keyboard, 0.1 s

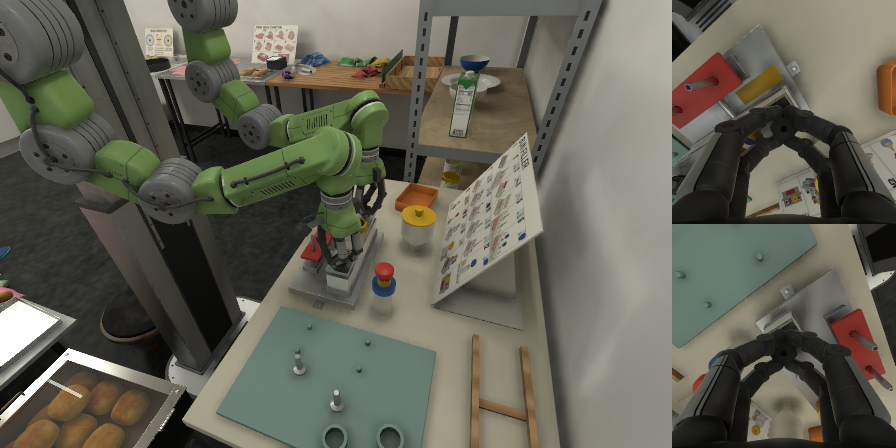R -16 511 527, -1 100 0, -61 0 80, 0, tips 20 -5 145, 18 8 146, -18 7 145, -18 -8 146. L 54 511 710, 0 100 0, 82 0 57, 0, tips 19 7 145, 18 -9 146, -18 -7 145, -18 7 145. Camera 633, -3 62 79, 100 5 0

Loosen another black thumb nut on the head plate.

R> q11 L> a1 q11 x1
